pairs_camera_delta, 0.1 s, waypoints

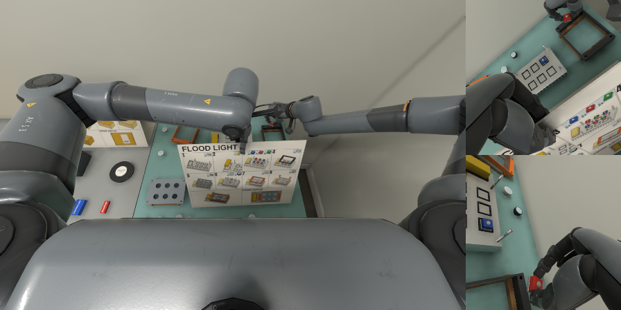R 188 -159 735, 10 27 96, -74 -63 25, 6, tips 16 30 124, 25 60 125, 6 45 66, -13 42 59. L 30 -25 516, 1 84 54, 5 54 -84, 0, tips 17 -36 124, 24 -52 125, 6 -52 125, -13 -41 67. Base. Head 0 62. Camera 689, 0 -47 -88

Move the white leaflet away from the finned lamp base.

R: position x=+0 y=+0 z=+0 rotation rx=-0.3 ry=+0.3 rz=-0.4 grip=-6 thumb thumb_x=+2 thumb_y=+8 thumb_z=-2 index index_x=-1 index_y=-6 index_z=-3 middle middle_x=+0 middle_y=+0 middle_z=-1 ring ring_x=+0 ring_y=+0 ring_z=+0 | L: position x=+0 y=+0 z=+0 rotation rx=+0.3 ry=+0.0 rz=-0.7 grip=+1 thumb thumb_x=+2 thumb_y=-22 thumb_z=-9 index index_x=-1 index_y=+10 index_z=-4 middle middle_x=+0 middle_y=+12 middle_z=-7 ring ring_x=+0 ring_y=+0 ring_z=-3 | base forward=+1 left=+0 turn_left=+0.0 | head pan=+0.0 tilt=-0.1
